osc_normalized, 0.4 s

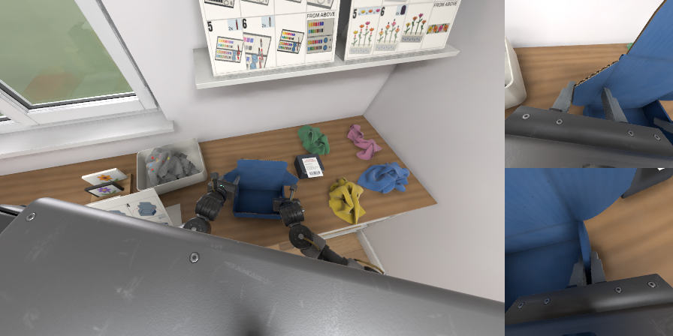R 444 -65 44, 59 9 -80, 16 -99 0, 9. L 455 182 146, 88 -9 -47, -10 -100 1, 49. Base. Head 12 58. Camera 116 16 807, 52 11 -85, 21 -98 0

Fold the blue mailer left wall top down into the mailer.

[0.000, 0.000, 0.000, 0.000, 0.000, 0.000, 0.99, -0.029, -0.098, -0.025, 0.000, 0.003, 0.334, 0.13, 0.000, 0.000, 0.000, 0.000, 0.000]
